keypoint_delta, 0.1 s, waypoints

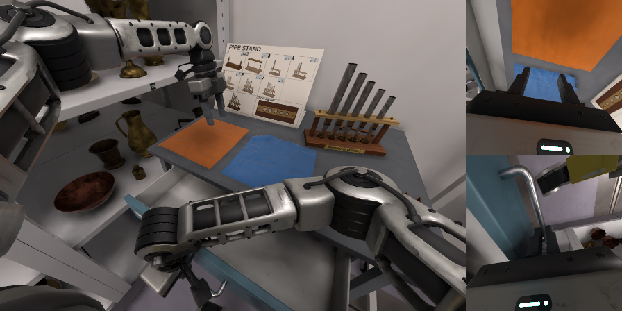R -116 450 121, -5 100 5, -51 2 -86, 10. L -54 241 479, 17 98 -10, 51 0 86, 56. Base. Camera 1193, 0 64 77, 100 0 0

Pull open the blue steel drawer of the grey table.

R485502475489504484478495468 L500499499499500500498500501 B500500500
